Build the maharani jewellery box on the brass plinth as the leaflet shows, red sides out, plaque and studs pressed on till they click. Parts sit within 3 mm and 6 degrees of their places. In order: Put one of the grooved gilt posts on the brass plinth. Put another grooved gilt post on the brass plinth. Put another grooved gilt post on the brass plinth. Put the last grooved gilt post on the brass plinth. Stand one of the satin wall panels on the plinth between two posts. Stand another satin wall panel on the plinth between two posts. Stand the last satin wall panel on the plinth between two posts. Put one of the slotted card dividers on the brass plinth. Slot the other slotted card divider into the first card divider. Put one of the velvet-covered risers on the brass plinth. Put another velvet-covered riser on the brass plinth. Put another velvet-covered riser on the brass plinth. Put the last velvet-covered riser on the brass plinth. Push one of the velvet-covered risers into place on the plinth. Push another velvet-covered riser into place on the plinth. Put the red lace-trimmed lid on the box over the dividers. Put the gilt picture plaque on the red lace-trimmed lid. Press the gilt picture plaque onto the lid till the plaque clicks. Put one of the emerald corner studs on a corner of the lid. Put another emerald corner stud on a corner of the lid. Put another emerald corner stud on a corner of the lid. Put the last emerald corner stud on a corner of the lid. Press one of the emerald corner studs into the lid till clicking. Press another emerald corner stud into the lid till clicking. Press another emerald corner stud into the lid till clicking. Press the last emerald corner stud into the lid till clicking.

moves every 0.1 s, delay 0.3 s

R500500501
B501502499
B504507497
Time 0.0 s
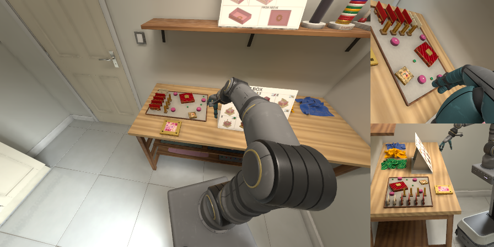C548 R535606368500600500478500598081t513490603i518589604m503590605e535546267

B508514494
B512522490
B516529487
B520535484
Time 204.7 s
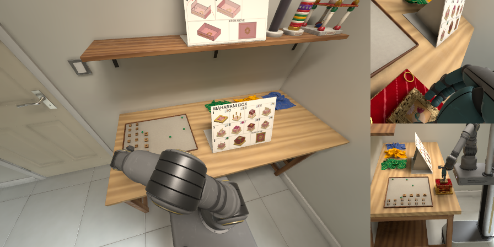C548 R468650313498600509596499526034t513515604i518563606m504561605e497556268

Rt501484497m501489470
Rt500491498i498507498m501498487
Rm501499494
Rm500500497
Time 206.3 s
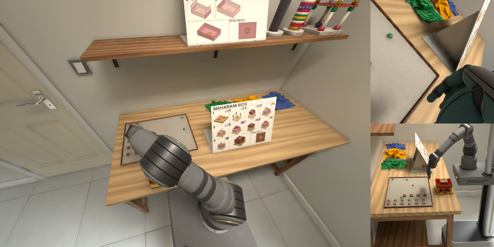C548 R471651346499600504594499533028t513509604i513562605m505537563e490562279

R506535547499497500500t500501500
R504529536t500506499i500497499
R503521525500498500500t500502500i500501500m500500501
R502512513t500502500i500499500
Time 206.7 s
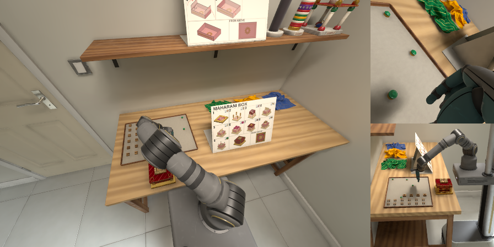C548 R474662367500600500593500537022t513514604i513559605m505537562e484574293

R501505505t500506499i500495499m500500499
Rt500501500i500502500m499500500
Rm500500501
Rm500500501
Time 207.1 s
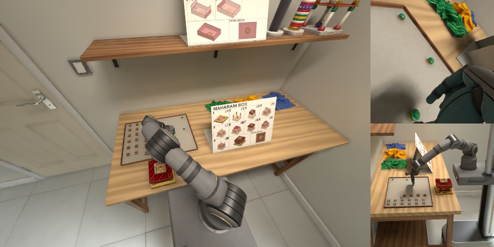C548 R475669375501600500592499539017t513518604i513558605m505537562e483584302

hold
hold
hold
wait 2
R500505499500500501500t500505500i500496500
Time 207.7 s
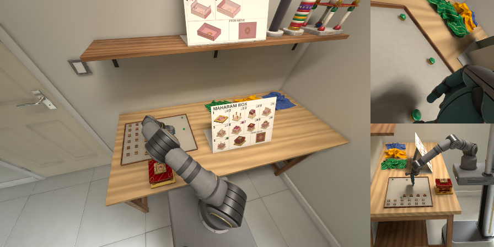C548 R475669375500600500592499539018t513518604i513561605m505536563e483583302

R500511499
R500513499
R500509501t500504500i500496500
R501505501t500503500
Rt500503500i500496500
Rt500503500i500496500
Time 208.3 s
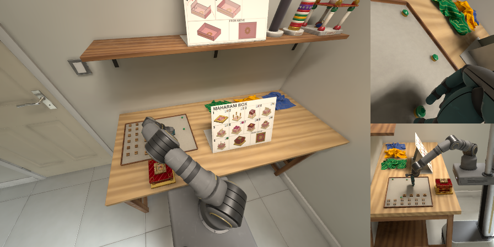C548 R475672375500600500592500539012t513522604i513557605m505536563e483585302

R500498499t500503500i500496500
R499491496t500504500i500496500
R498481492t500504500i500496500
R494469481t500501500i500499500
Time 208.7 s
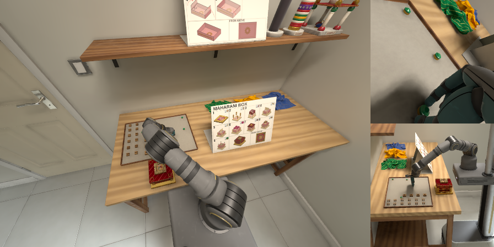C548 R475674375500600500592500539006t513526604i513553605m505536563e482586302

R489462469t500504498i501495498m500500499
R485458458t500508497i501491496m500500497
R483459453t501510497i502490497
R482465448i501491497m500500497
